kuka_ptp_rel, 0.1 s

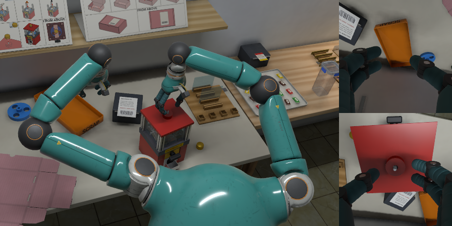R joints 149 20 -74 68 117 -100 -41, 414 151 283, -1 0 -100, -59 81 0, 45, tips 0 -32 146, 12 31 147, -12 31 147. L joints 121 113 -58 115 101 -104 -23, 431 432 295, 30 17 -94, -56 83 -3, 40, tips 0 29 145, 12 -28 146, -12 -28 146. Torso joints 349. Base. Camera -659 239 1318, 71 -6 -70, 3 -99 12

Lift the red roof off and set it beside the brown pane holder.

R: PTP_REL {A1 -0.64, A2 -0.18, A3 -0.22, A4 0.25, A5 -0.53, A6 0.54, A7 0.02}
R: GRIP(45.1)
L: GRIP(40.4)
